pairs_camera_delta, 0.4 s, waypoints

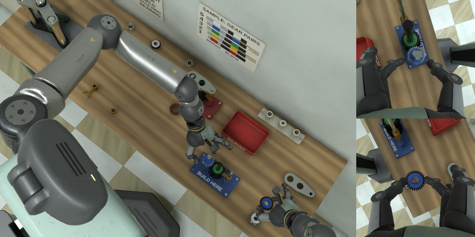R 292 278 1286, -23 -8 97, 86 -48 17, 36, tips 0 -28 145, 23 78 145, 0 25 146, -23 77 145. L 96 127 1373, 24 68 69, -86 47 -17, 48, tips 0 34 145, 23 -84 142, 0 -32 146, -23 -85 142. Base. Camera 1448, 0 -34 -94

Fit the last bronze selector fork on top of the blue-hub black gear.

R: position x=-75 y=-71 z=-12 rotation rx=+0.1 ry=-0.3 rz=+0.0 grip=-14 thumb thumb_x=+0 thumb_y=+17 thumb_z=-5 index index_x=+0 index_y=+0 index_z=+0 middle middle_x=+0 middle_y=-25 middle_z=-9 ring ring_x=+0 ring_y=+0 ring_z=+0 | L: position x=-64 y=-63 z=+14 rotation rx=+0.1 ry=-3.3 rz=-8.8 grip=+5 thumb thumb_x=+0 thumb_y=+2 thumb_z=+0 index index_x=+0 index_y=-17 index_z=-12 middle middle_x=+0 middle_y=-3 middle_z=+0 ring ring_x=+0 ring_y=-16 ring_z=-12 | base forward=-1 left=+1 turn_left=+0.0
